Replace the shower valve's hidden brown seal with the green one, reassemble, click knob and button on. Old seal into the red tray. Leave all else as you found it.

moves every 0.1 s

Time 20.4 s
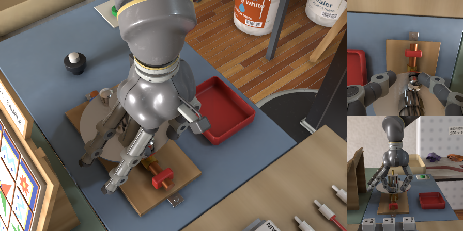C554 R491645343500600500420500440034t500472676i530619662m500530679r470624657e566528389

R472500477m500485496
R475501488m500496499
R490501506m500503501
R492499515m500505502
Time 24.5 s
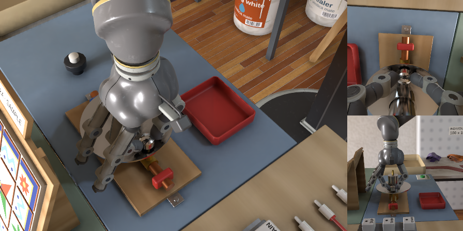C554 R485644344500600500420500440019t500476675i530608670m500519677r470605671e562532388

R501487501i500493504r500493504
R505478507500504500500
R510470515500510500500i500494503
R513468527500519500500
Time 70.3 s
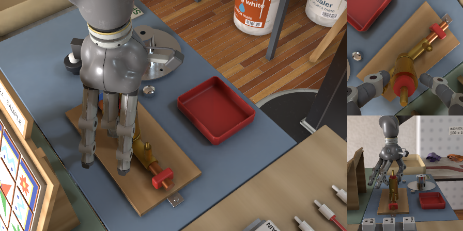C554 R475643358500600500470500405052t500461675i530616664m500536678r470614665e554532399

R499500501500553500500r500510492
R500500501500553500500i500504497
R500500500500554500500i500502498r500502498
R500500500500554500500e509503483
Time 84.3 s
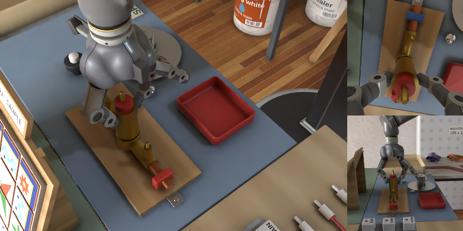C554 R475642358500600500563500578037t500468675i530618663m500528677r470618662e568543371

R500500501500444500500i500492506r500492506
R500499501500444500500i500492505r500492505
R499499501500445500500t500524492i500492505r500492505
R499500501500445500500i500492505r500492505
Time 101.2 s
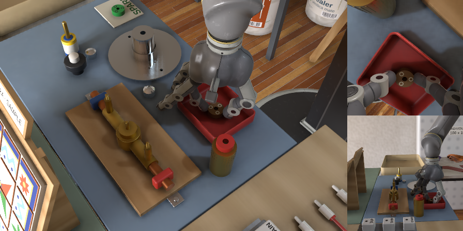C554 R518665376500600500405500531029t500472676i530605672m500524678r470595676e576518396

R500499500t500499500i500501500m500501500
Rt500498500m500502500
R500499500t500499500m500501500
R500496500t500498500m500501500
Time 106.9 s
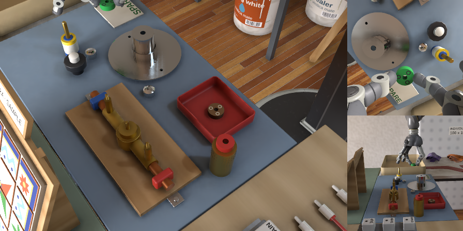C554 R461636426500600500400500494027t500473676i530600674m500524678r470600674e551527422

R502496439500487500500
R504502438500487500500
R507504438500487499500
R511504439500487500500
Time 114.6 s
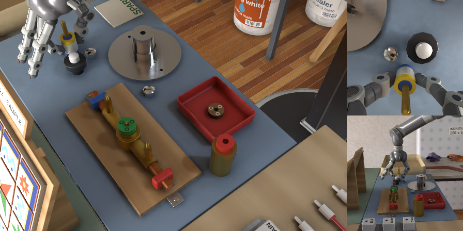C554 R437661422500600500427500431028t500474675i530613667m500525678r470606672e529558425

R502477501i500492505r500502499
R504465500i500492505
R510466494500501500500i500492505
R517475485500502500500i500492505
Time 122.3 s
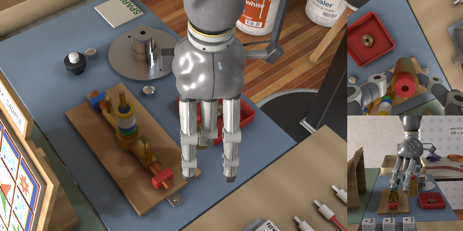C554 R507633348500600500513500401036t500468675i530603673m500528677r470596676e572516405

R468467510501465500500i500495502
R469467509500465500500
R469469510500464500500i500496502
R469471510500464500500i500496502
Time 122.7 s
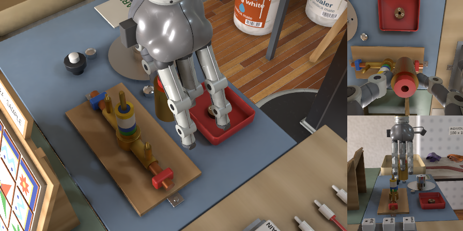C554 R493619352500600500563500422036t500468675i530598675m500528677r470595676e567517410

R466477510500465500500
R464485511500466500500
R470495509500473500500
R478503507500483500500
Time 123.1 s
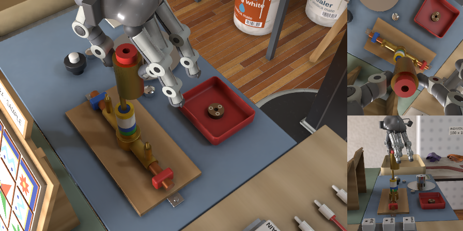C554 R478612357501600500592499461036t500468675i530595677m500528677r470595676e558523412

R489513503500491501500
R497522500
R500524500
R500520500
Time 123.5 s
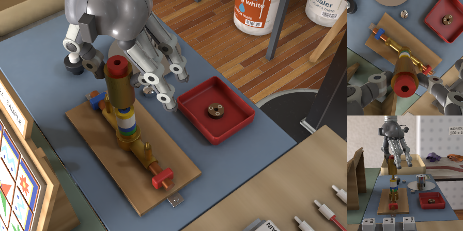C554 R475620358500600500595500469036t500468675i530595677m500528677r470595676e554526412

R500512501
hold
hold
hold
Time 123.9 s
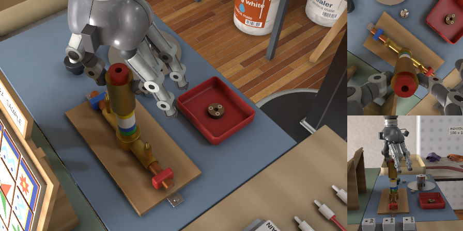C554 R475623358500600500595500469036t500468675i530595677m500528677r470595676e554527412

hold
R501502499
R501504499
R500505499
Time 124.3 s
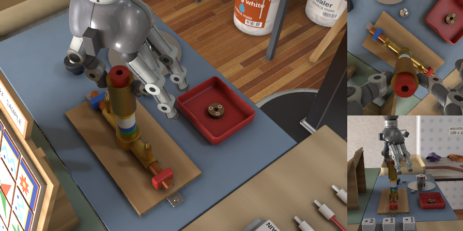C554 R475625357500600500595500469036t500468675i530595677m500528677r470595676e554527412

R500504500
R500504501
R500504500
R500504500
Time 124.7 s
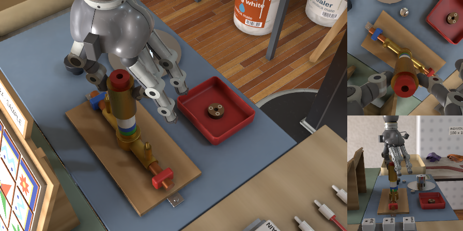C554 R475627357500600500595500469036t500468675i530595677m500528677r470595676e553528411

R500504500
R500504500
R500504500
R500505500
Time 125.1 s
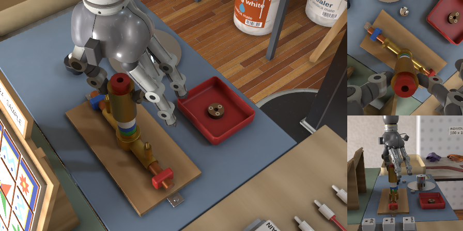C554 R475629357500600500595500469036t500468675i530595677m500528677r470595676e552528411

R500505500
R500504500
R500504500
R500504501
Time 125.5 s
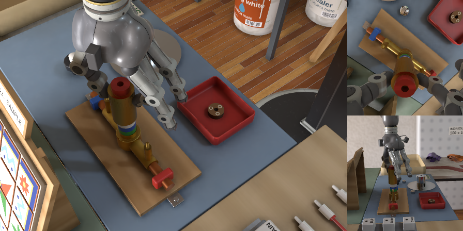C554 R475631357500600500595500469036t500468675i530595677m500528677r470595676e552529411

R500504501
R500504500
R500505500
R500505500
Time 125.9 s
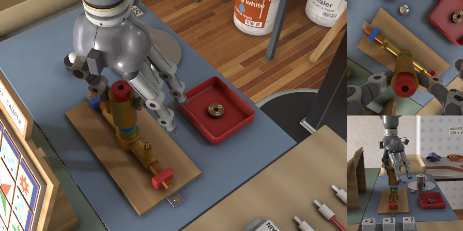C554 R475634358500600500595500469036t500468675i530595677m500528677r470595676e551530411

R501504500
R501504500
R500504500
R500504500
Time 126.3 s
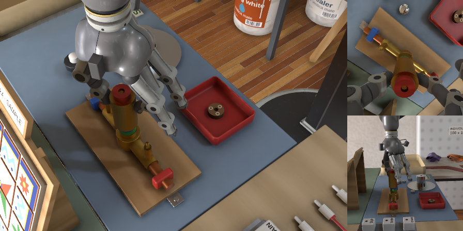C554 R475636357500600500595500469036t500468675i530595677m500528677r470595676e551530411

R500504501
R501504501
R500505500
R500505500
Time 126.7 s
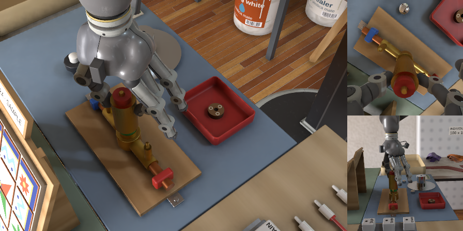C554 R475638358500600500595500469036t500468675i530595677m500528677r470595676e550531411

R500504500
R500504501
R500504501e501501496
R500504500e501501496
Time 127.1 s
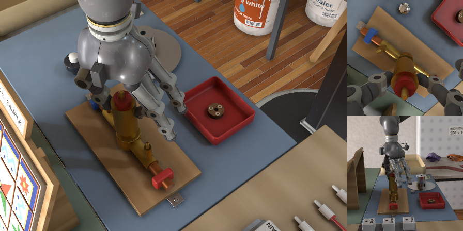C554 R475640358500600500595500469036t500468675i530595677m500528677r470595676e550532410

R501504499
R501504500
R500504500
R500502500
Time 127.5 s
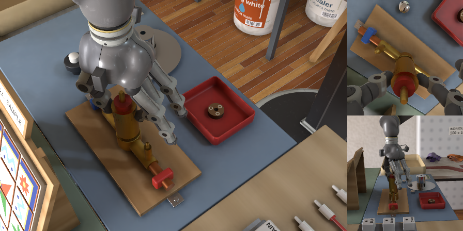C554 R475642358500600500595500469036t500468675i530595677m500528677r470595676e549532409

hold
hold
R500500500500523500500
R500500500500545500500
R500500500500552500500
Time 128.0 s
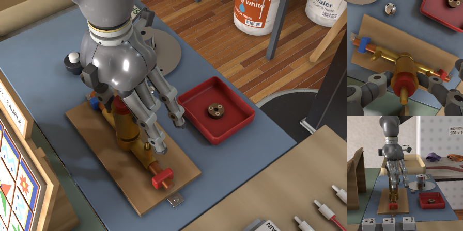C554 R475642358500600500579500439036t500468675i530595677m500528677r470595676e550532407

R500500500500552500500
R500500500501552500500
R500500500501552500500
R500500500500552500500
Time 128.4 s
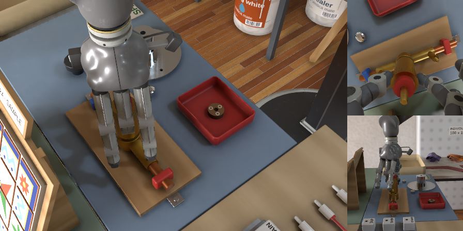C554 R475642358500600500510500400036t500468675i530595677m500528677r470595676e553532402

R500500500500552500500
R500500500500552500500
R500500500500553500500
R500500500500554500500
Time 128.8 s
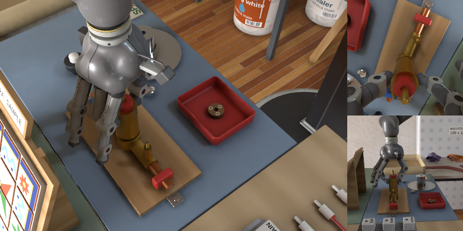C554 R475642358500600500434500425036t500468675i530595677m500528677r470595676e556532396

R500500500501555500500
R500500500501555500500
R500500500500554500500
R500500500500554500500
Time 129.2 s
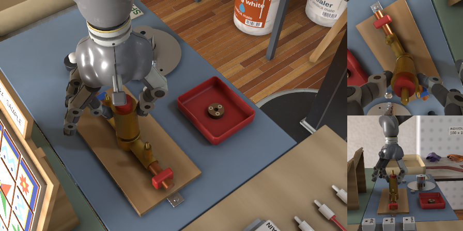C554 R475642358500600500400500500036t500468675i530595677m500528677r470595676e559533390

R500501500500555500500
R500500500500555500500
R500500500500554500500e509507481
R500501500500554500500
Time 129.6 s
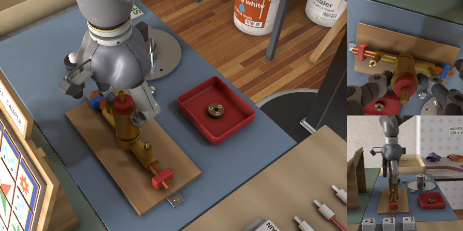C554 R475642358500600500434500575036t500468675i530595677m500528677r470595676e563536383

R500500500500554500500
R500500500500555500500
R500501500500555500500
R500501500500554500500
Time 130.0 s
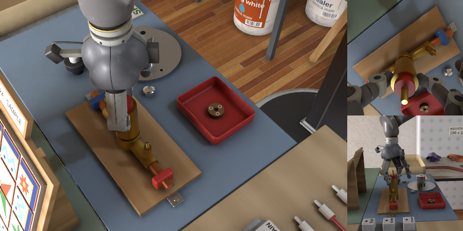C554 R475642358500600500513500599036t500468675i530595677m500528677r470595676e567540375

R500500500500554500500
R500501500500555500500
R500501500500554500500t500522493m500466486
R500500500500540500500t500511497m500483495
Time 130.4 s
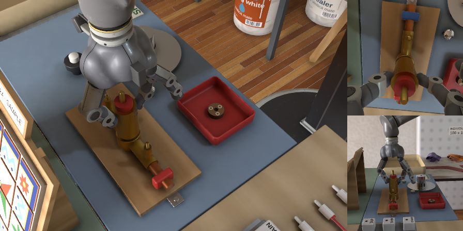C554 R475642358500600500582500557036t500468675i530595677m500528677r470595676e570546367

R500500500500517500500t500499500m500500501
R500500501500488500500t500498500m500501500
R500501501500460500500t500497500m500502500
R500501501500446500500t500497500m500503500
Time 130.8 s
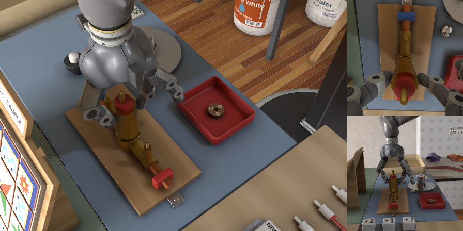C554 R475643358500600500574500567042t500465675i530595677m500531678r470595676e569544369

R500500500500443500500t500495500i500510495m500506500r500510495
R499499500500443500500t500495500i500517491r500517491
R499499500500444500500t500497500i500523486r500523486
R500500500500445500500i500519487
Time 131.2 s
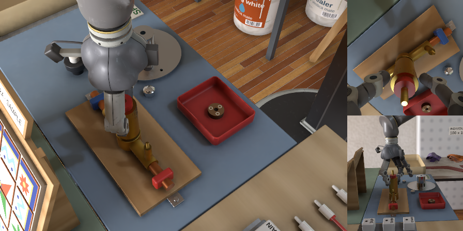C554 R475643358500600500496500600052t500461675i530611668m500536678r470611668e566539377

R500500500500446500500m500501500r500510492
R500500500500446500500i500507494r500506494
R499500500500446500500r500505496
R500499500500446499500i500503497r500503497
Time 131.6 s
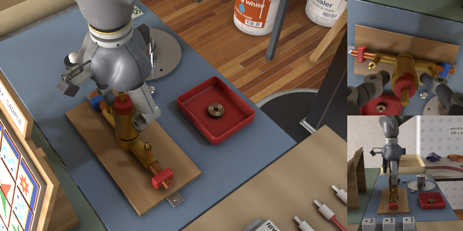C554 R475643358499600500422499563052t500461675i530623659m500537678r470619662e562535384

R500500500500446499500r500506495
R500500500500446500500
R500499500500445500500i500503497
R500500500500446500500r500503497
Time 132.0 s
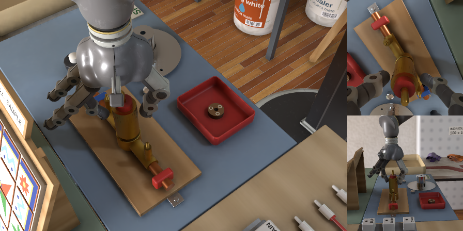C554 R475643358500600500401500483052t500461675i530622660m500537678r470623658e559533391

R500501500500446499500
R501500500500446499500i500504496e494499511
R500499500500447500500r500503497
R501499500500448500500
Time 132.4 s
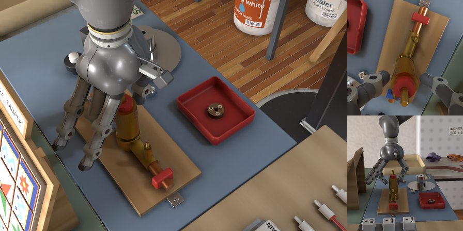C554 R475643358500600500447500415052t500461675i530622659m500537678r470622660e556532397

R500500500500448500500i500503497
R500500500500448500500
R501500500500449500500i500503497
R501500500500449500500
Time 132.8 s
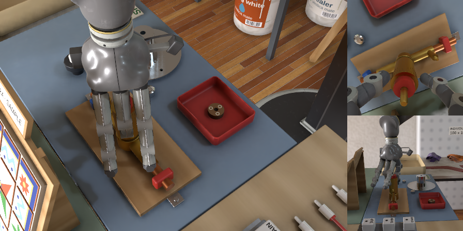C554 R475643358500600500524500403052t500461675i530621660m500537678r470622659e553532403

R500500500500448500500t500507500m500495500r500503497
R500500500500448500500t500510500
R500500501500455500500t500504500m500495500
R500500501500475500500t500499500m500495500r500503497
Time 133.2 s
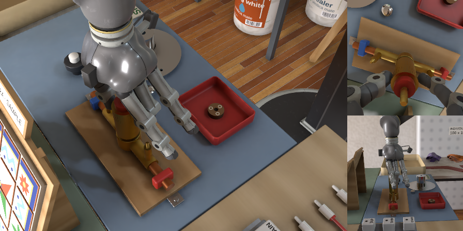C554 R475643358500600500585500447042t500467676i530621660m500532678r470622660e550532408

Rm500495500
Rt500506499i500503497m500492498r500503498
Rt500516496i500499500m500479493r500499500
R499500500500507500500t500524493i500496503m500468487r500495504
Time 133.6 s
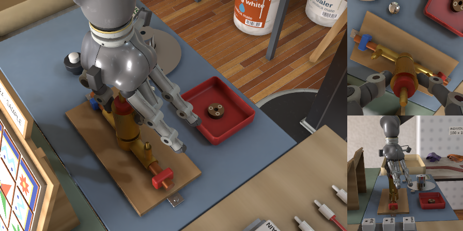C554 R475643358500600500588500453039t500467675i530619662m500529678r470622660e550532409

R500500499500527500500t500524492i500494505m500466486r500492506
R500500499500545500500t500524492i500495504m500464485r500492506
R500499499500551500500i500496502r500492506
R500499499500552500500i500497502r500492505
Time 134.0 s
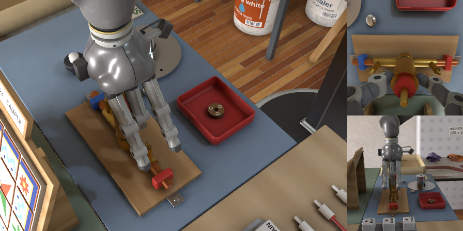C554 R475643358500600500548500412037t500468675i530611668m500528677r470613666e552532405

R500500500500552500500i500498502r500492505
R500500500500552500500i500494504r500492505
R499499500500552500500i500497502r500492505
R499499500500552500500i500499500r500492504
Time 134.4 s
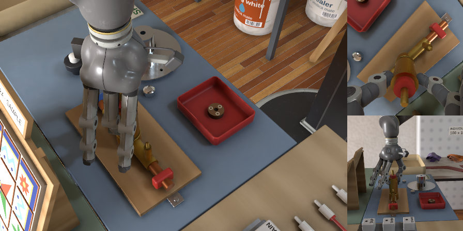C554 R475643358500600500469500405037t500468675i530604673m500528677r470603673e554532399

R500500500500553500500
R500500500500554500500
R500499500500554500500r500496501
R500499500500554500500
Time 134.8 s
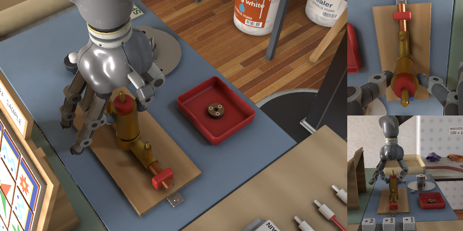C554 R475643358500600500409500459037t500468675i530602674m500528677r470596675e557533393

R500500500500554500500e509504482
R500500500500554500500
R500499500500554501500
R500500501500555500500
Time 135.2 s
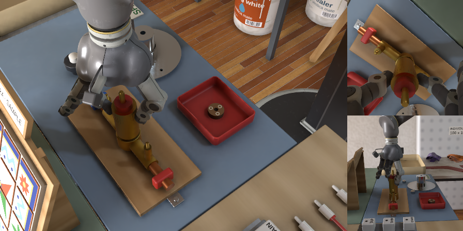C554 R475643358500600500409500541037t500468675i530601674m500528677r470594676e561534386

R500500501500555500500
R500500500501554500500
R500500500500554500500
R500500500500554500500
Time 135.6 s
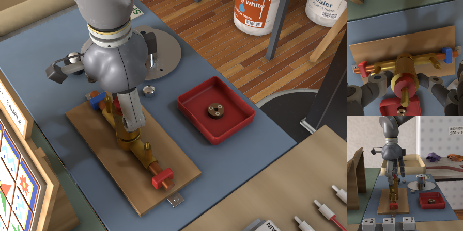C554 R475643358500600500470500596037t500468675i530601674m500528677r470594676e564538379

R501500500500555500500
R501500500500556500500
R501500500500556500500
R501500500501556500500
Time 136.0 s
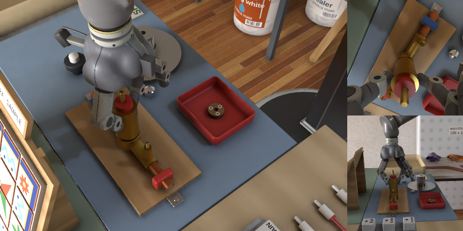C554 R475643358500600500554500584037t500468675i530601674m500528677r470594676e568542371

R501500500501555500500t500521493i500506497m500470488
R500499500500538500500t500509498i500503499m500487497
R500498500500513500500t500499500i500499500m500501500
R500499500500482500500t500498500m500502500
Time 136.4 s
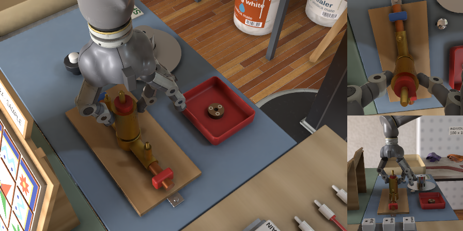C554 R475643358500600500590500544039t500467676i530604673m500530678r470594676e570547366

R500500501500456500500t500497500i500498501m500502500
R500500501500444500500t500496500m500503500
R500500501500442500500t500495500i500513492m500505500r500512494
R500500500500444500500i500520487r500517491
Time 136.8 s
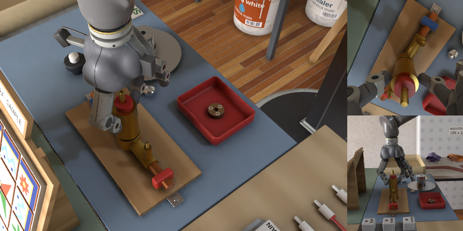C554 R475643358500600500534500594047t500463676i530599676m500534678r470596675e567541373

R500500500500445500500i500516489r500521488
R499500500500445500500i500517487r500515490
R499500500500446500500m500501500r500512492
R500499500500446500500i500509492r500509493
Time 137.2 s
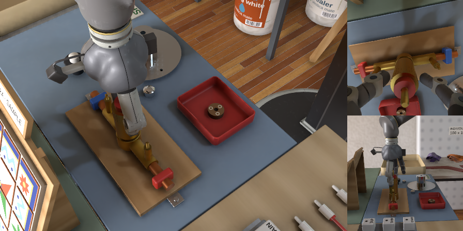C554 R475643358499600500451499587052t500461676i530619662m500536678r470619662e564536381

R500499500500446499500i500505495
R500499500500446499500r500502498
R500500500500446500500r500504497
R500500499500446500500i500501499
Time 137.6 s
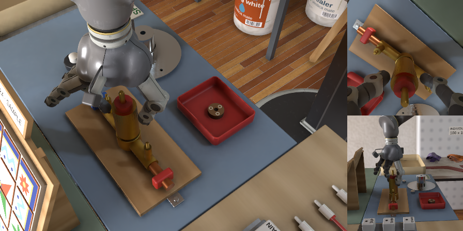C554 R475643358500600500402500521052t500461676i530624657m500537678r470622659e560534388

R500500500500446500500i500501500r500502498e493498512
R500501500500446499500r500501499
R501500500500446499500
R500499500500446500500
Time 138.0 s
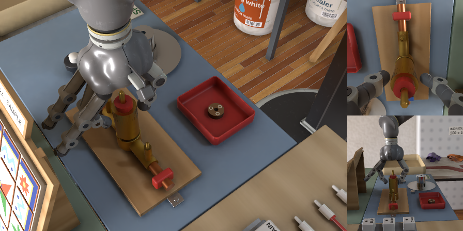C554 R475643358500600500419500441052t500461676i530625656m500537678r470625657e557533394

R500500500500447500500
R500500500500448500500
R500500500500448500500
R501500500500448500500
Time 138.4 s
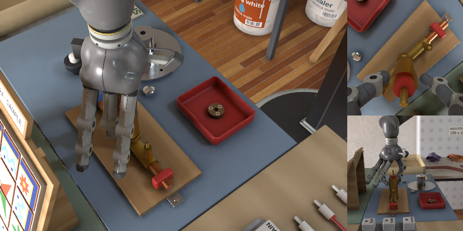C554 R475643358500600500489500401052t500461676i530625657m500537678r470625657e554532401

R501500500500449500500
R500500500500449499500t500501500m500499500
R500500501500449499500t500509500m500495500
R500500501500448500500t500510500
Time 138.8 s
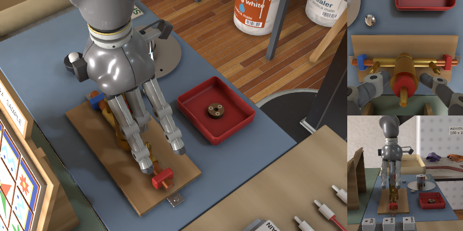C554 R475643358500600500564500423049t500463676i530625657m500536678r470625657e550533406

R501500500500458500500t500505500m500495500
R501500499500480500500t500499500m500495500
R500500499500495500500t500499500m500495500
Rt500509498i500499501m500489497r500498502
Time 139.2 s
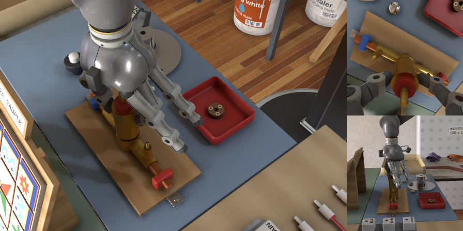C554 R475643358500600500588500453042t500466676i530625657m500531678r470625657e549533409

R500500500t500519495i500495504m500477492r500493506
R500500500500511500500t500527491i500491507m500466486
R500500499500532500500i500492506m500466486r500492506
R500499499500547500500i500492506r500492506
